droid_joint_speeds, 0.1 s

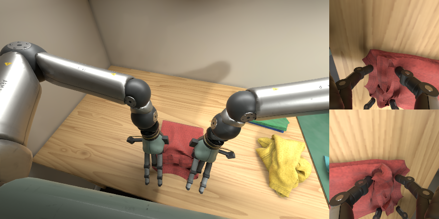R joints 102 32 -117 132 -55 2 7, 326 -70 38, -15 21 -97, -99 0 15, 42, tips 0 -31 145, 23 102 129, 0 29 147, -23 102 129. L joints 90 34 -103 132 -68 -1 7, 321 66 38, -15 -20 -97, 99 0 -15, 41, tips 0 30 145, 23 -103 129, 0 -29 147, -23 -103 129. Torso joints 662. Base. Head 10 52. Camera 129 13 601, 60 11 -79, 17 -99 0

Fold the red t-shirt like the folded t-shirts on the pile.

[-0.03, -0.02, 0.02, 0.07, -0.02, 0.05, 0.11, 0.67, 0.000, 0.000, 0.000, 0.000, 0.000, 0.000, 0.000, 0.000, 0.000, 0.000, 0.000, 0.000, -0.02, 0.00, 0.02, 0.04, -0.01, 0.11, 0.06, 0.67, 0.000, 0.000, 0.000, 0.000, 0.000, 0.000, 0.000, 0.000, 0.000, 0.000, 0.000, 0.000, 0.000, 0.000, 0.000, 0.00, 0.00, 0.00]
